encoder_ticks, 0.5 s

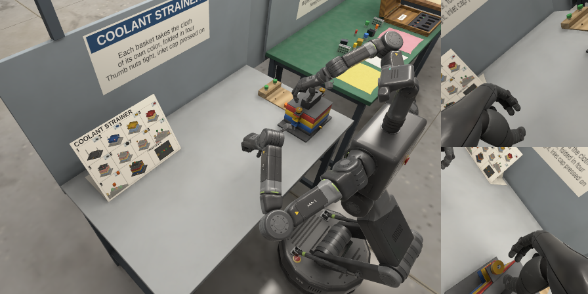R joints 126 45 -103 125 84 -63 58, 413 -87 211, 0 0 -100, 89 45 0, 30, tips 15 24 124, 24 69 126, 6 69 125, -10 40 66, -22 39 60. L joints 55 76 -32 131 76 -80 42, 397 281 163, -1 -9 -100, -99 17 0, 28, tips 15 -25 124, 24 -68 125, 6 -69 125, -10 -40 66, -22 -39 59. Torso joints 270. Base. Camera -93 1021 1188, 45 -48 -75, -73 -68 0
3484,2555,875,3465,3004,1328,2707,30,15,24,124,24,69,126,6,69,125,-10,40,66,-22,39,60,2670,2910,1685,3536,2911,1141,2521,28,15,-25,124,24,-68,125,6,-69,125,-10,-40,66,-22,-39,59,270,0,0,2048

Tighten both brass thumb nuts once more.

3423,2556,864,3471,2964,1390,2639,30,15,24,124,24,69,126,6,70,125,-10,40,66,-21,39,60,2670,2911,1685,3536,2911,1142,2521,29,15,-26,124,24,-68,125,6,-68,125,-10,-40,66,-21,-39,59,270,0,0,2048
